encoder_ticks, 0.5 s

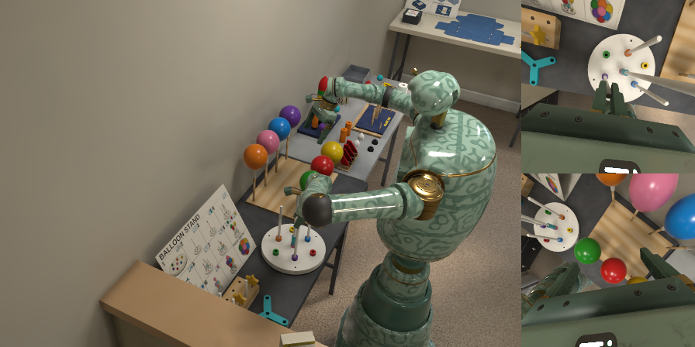R joints 59 55 -45 116 111 -110 44, 468 -245 345, 28 24 -93, 66 -75 0, 109. L joints 99 37 -120 121 83 -74 105, 413 143 214, 27 -4 -96, -15 -99 0, 9. Torso joints 411. Base. Camera 161 1460 1497, 23 -75 -62, -95 -32 4
2721,2674,1539,3365,3306,795,2550,109,3175,2466,686,3428,2987,1206,3248,9,411,0,0,2048

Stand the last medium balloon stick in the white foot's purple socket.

2721,2675,1540,3366,3306,795,2550,109,3125,2456,678,3401,2930,1225,3253,0,411,0,0,2048
